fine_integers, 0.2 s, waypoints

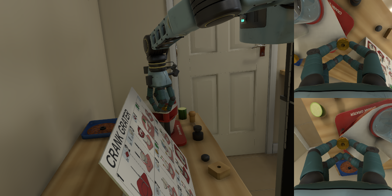R 453 -157 156, 0 0 -100, 22 97 0, 24, tips 19 -20 131, 19 20 131, -19 6 126, -19 -6 127. L 452 45 156, 0 0 -100, -57 82 0, 24, tips 19 20 131, 19 -20 131, -19 -6 127, -19 6 127. Base. Camera 480 814 414, 2 -96 -27, -99 0 -10
45296,-15704,15611,-3554,-31197,56,2379,1850,-2035,13069,1857,1964,13065,-1857,637,12635,-1857,-644,12676,45248,4530,15633,9312,-29985,-6,2375,1866,1970,13071,1857,-2025,13068,-1857,-615,12671,-1857,640,12663,0,0,0

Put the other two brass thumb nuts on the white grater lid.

45305,-15663,15544,-3207,-31273,34,2602,1851,-2241,13076,1857,2169,13067,-1857,942,12641,-1857,-943,12681,45251,4654,15488,9654,-29868,-19,2599,1865,2176,13077,1857,-2231,13069,-1857,-921,12677,-1857,947,12669,-10,-9,-1
